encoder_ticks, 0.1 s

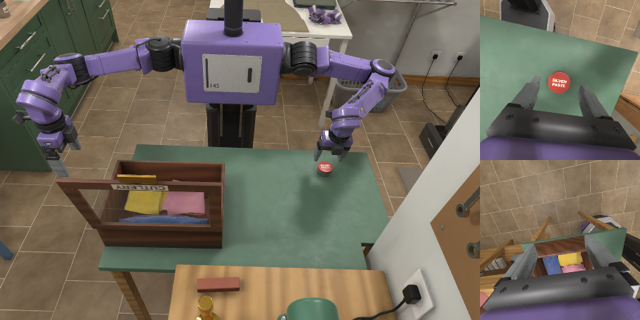R joints 83 72 117 90 -35 -144 -16, 493 -446 224, 0 0 -100, -100 -1 0, 92. L joints 150 102 27 134 -47 -128 85, 314 349 78, -18 0 -98, -1 100 0, 74. Torso joints 758. Base. Camera 1131 8 931, -68 2 -73, -1 100 4
2997,2864,3382,3077,1650,406,1870,92,3751,3205,2360,3575,1511,588,3021,74,758,0,0,2048

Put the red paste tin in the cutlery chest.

2997,2864,3382,3076,1650,406,1871,92,3753,3205,2348,3572,1497,598,3011,74,758,0,0,2048
